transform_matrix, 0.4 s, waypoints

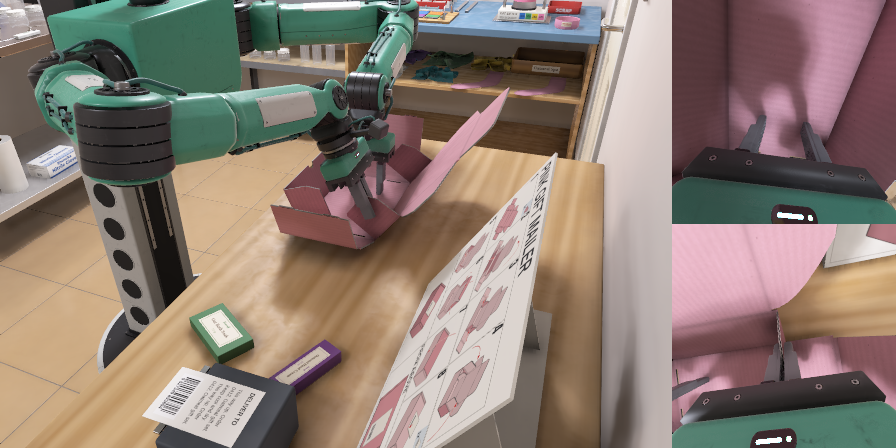R 564 -106 65, 41 2 -91, 3 -100 -1, 3. L 491 65 15, 0 0 -100, -100 -3 0, 51. Base. Camera 858 -884 567, -36 76 -54, 91 41 -3
right matrix: 0.910 0.029 0.413 0.564 0.024 -1.000 0.018 -0.106 0.413 -0.006 -0.911 0.065; gripper: 0.003
left matrix: 0.029 -1.000 -0.001 0.491 -1.000 -0.029 0.004 0.065 -0.004 0.001 -1.000 0.015; gripper: 0.051
base: 0.000 0.000 0.000

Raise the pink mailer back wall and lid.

right matrix: 0.921 0.034 0.387 0.536 0.028 -0.999 0.021 -0.106 0.388 -0.008 -0.922 0.052
left matrix: 0.033 -0.999 0.000 0.492 -0.999 -0.033 0.005 0.065 -0.005 0.000 -1.000 0.007
